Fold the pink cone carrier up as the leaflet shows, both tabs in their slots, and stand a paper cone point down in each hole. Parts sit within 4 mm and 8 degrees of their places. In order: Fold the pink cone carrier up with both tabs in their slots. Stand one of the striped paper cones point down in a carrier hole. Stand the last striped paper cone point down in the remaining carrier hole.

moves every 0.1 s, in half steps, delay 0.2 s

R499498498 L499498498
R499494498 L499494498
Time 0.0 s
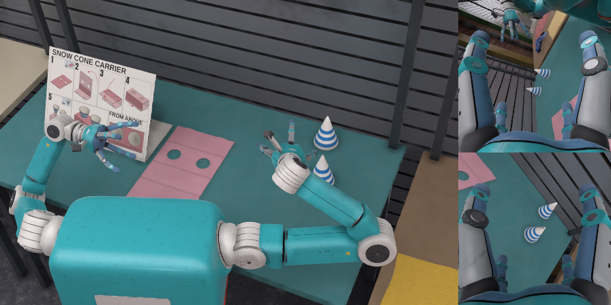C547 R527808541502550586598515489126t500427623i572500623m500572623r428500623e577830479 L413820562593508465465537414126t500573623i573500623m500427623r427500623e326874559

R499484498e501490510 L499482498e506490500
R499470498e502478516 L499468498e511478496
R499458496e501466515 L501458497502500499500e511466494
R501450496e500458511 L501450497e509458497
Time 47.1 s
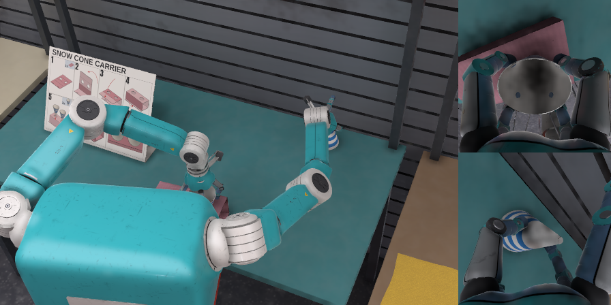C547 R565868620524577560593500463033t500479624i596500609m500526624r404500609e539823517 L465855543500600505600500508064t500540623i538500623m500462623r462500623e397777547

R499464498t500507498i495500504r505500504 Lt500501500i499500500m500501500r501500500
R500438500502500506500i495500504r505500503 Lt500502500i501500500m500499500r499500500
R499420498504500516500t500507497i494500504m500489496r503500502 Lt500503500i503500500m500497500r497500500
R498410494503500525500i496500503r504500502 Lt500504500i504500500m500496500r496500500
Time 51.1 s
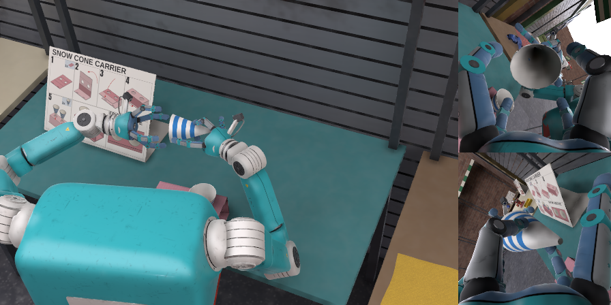C547 R466810565434515573497597478032t500480624i585500617m500526623r421500620e518862489 L440810569599500485504403523100t500556623i557500623m500443623r443500623e323824543

L549496489501500497500i495500500m500505500r505500500
L523498494t500498500i495500500m500505500r505500500
Lt500497500i495500500m500505500r505500500
Lt500497500i495500500m500505500r505500500
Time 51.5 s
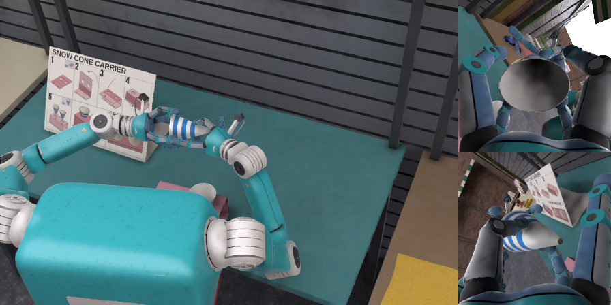C547 R466810565434515573497597478032t500480624i585500617m500526623r421500619e518862489 L452810567599498485502403523092t500553623i551500623m500449623r450500623e332825547

Lt500496500i495500500m500505500r505500500
Lt500496500i495500500m500505500r505500500
Lt500496500i495500500m500505500r505500500
Lt500496500i495500500m500505500r505500500
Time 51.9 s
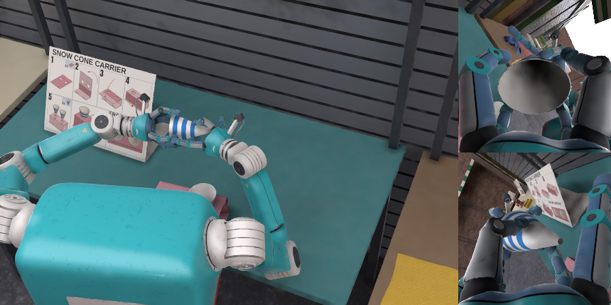C547 R466810565434515573497597478032t500480624i585500617m500526623r421500620e518862489 L452810567599498485502403523082t500549623i545500623m500454623r455500623e333825547

Lt500495500i495500500m500505500r505500500
Lt500495500i495500500m500505500r505500500
Lt500495500i495500500m500505500r505500500
Lt500495500i500500499m500501500r500500499
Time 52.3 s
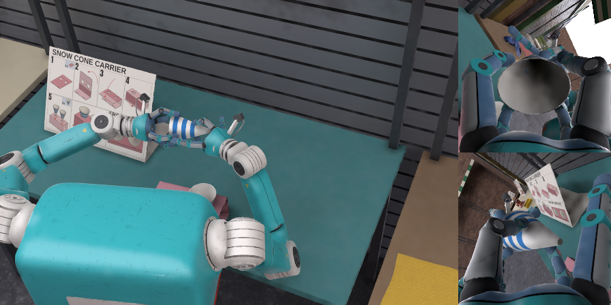C547 R466810565434515573497597478032t500480624i585500617m500526623r421500620e518862489 L452810567599498485502403523071t500544623i540500623m500460623r460500623e333825547

Lt500499500i498500500m500502500r502500500
Lt500496499i492500498m500508498r508500498
Lt500495499i489500498m500511498r511500498
Rt500503499i501500500m500494499
R502498499t500501500m500500501
R504498499t500499500m500502500
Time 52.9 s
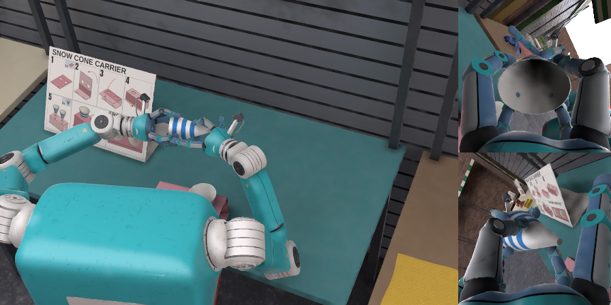C547 R466810565434515573497597478032t500480624i585500617m500526623r421500620e518862490 L452810567599498485502403523065t500539623i539500623m500462623r462500623e333825547

Rt500497499m500503499
R503498497t500496499i499500501m500504499
R503498497t500489500i502500498m500508500r495500498
R511496496t500483500i506500495m500515500r489500494 L496496499
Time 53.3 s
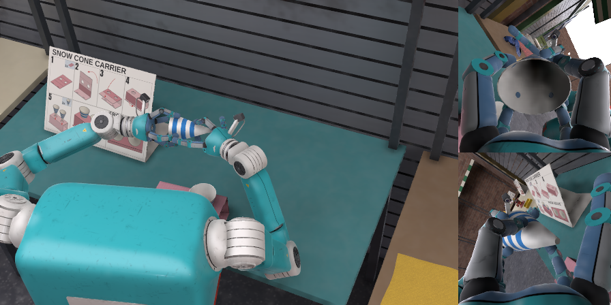C547 R466810565434515573497597478035t500479624i586500617m500527624r421500620e519862489 L452810567599498485502403523064t500539623i539500623m500462623r462500623e333825547

R526496495t500482500i504500497m500516500r488500492 L487498500
R548498491i505500496m500509500r490500493e525500480 L478498499501500508500
R568498488i509500493r493500495 L471496498504500524500
R578498486 L471498496506500534500
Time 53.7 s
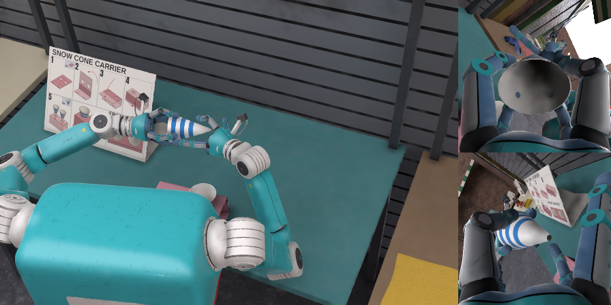C547 R469810564434515573497597478065t500462624i587500616m500541624r411500615e521862488 L451810567599498485502403523064t500539623i538500623m500462623r462500623e332825547

R583498487r498500498 L471502491505502538500i491499499r509499499
R584500486 L475508484505502538500i491499499r509499499
R583498487e535490468 L481510477505500538500i491499499r509499499
R574498488i502500498r497500497e527492475 L488514472505500538500i491498498r509498498
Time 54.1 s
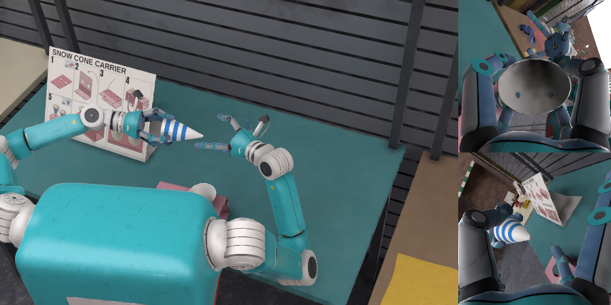C547 R485810562434514573497597478074t500456623i594500611m500544623r406500610e530861481 L444811567597520485523405520064t500539623i538500623m500462623r462500623e325808549

R557498492e521492482 L492514471505502538500i491498498r509498498
R537500495e513494489 L494516472505502538500i491498498r509498498
Ri502500498 L496516472505500538500i491498498r509498498
L495516470505500538500i491498499r509498499
